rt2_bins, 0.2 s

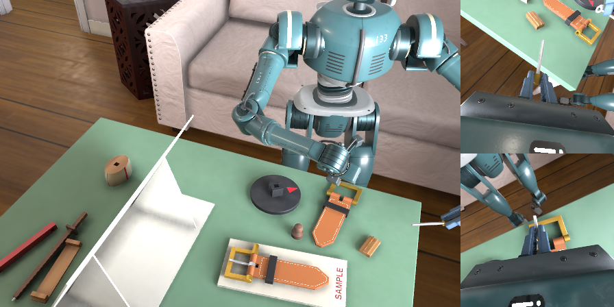R 419 -48 72, -52 31 -80, 52 86 -1, 5. L 569 220 60, 8 -72 -69, -99 -11 0, 15. Base. Camera 1333 -335 979, -74 -4 -67, -5 100 0

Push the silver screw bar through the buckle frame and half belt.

0 136 140 118 128 127 140 255 116 99 124 127 127 87 255 128 128 128
